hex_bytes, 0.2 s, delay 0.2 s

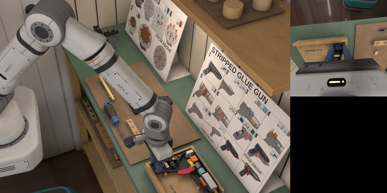R 37 977 707, 0 100 0, -42 0 91, 28. Base. Camera 1035, 0 69 72, 100 0 0

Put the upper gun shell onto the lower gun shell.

7B494E7237FB804672626800800800
